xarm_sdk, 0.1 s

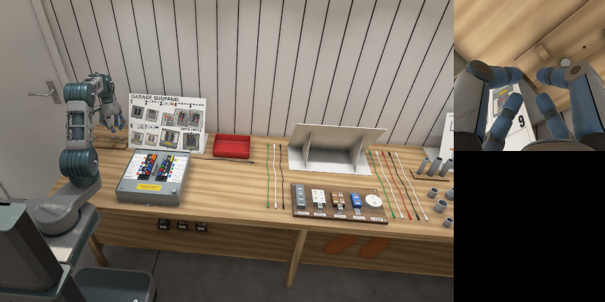R 668 6 943, 0 0 -100, 99 10 0, 33, tips 0 -26 157, 26 0 157, 0 26 158, -26 0 158. Base. Camera -635 -696 1939, 76 6 -65, 9 -100 1
arm.set_servo_cartesian([668.4, 5.6, 943.0, -179.7, -0.3, 95.9])
arm.set_gripper_position(176)
arm.move_thumb(0.0, -26.2, 157.5)
arm.move_index(25.9, 0.0, 157.4)
arm.move_middle(0.0, 26.1, 157.5)
arm.move_ring(-26.0, 0.0, 157.8)
base.move(0.0, 0.0, 0.0)

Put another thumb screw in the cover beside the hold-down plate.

arm.set_servo_cartesian([704.4, 43.5, 940.9, -180.0, 0.2, 111.9])
arm.move_thumb(0.0, -26.0, 157.4)
arm.move_index(26.5, 0.0, 157.5)
arm.move_ring(-26.7, 0.0, 158.1)
